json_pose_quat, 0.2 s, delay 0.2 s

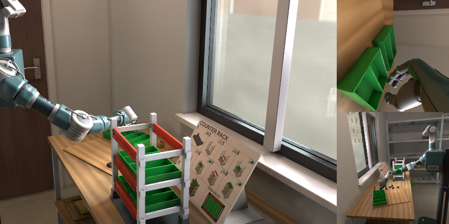R 628 194 96, 64 40 -66, -50 86 3, 17, tips 15 31 124, 24 63 126, 7 62 125, -10 40 66, -21 39 59. Base. Camera 393 -1628 776, 21 93 -30, 98 -21 2
{"arm": {"position": [0.628, 0.194, 0.096], "rotation": [0.397, -0.232, 0.880, 0.120], "gripper": 0.017, "thumb": [0.015, 0.031, 0.124], "index": [0.024, 0.063, 0.126], "middle": [0.007, 0.062, 0.125], "ring": [-0.010, 0.040, 0.066], "little": [-0.021, 0.039, 0.059]}, "base": [0.000, 0.000, 0.000]}

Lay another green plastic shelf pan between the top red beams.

{"arm": {"position": [0.632, 0.219, 0.082], "rotation": [0.404, -0.267, 0.866, 0.124], "thumb": [0.015, 0.032, 0.124], "middle": [0.007, 0.063, 0.125], "ring": [-0.010, 0.041, 0.065]}}
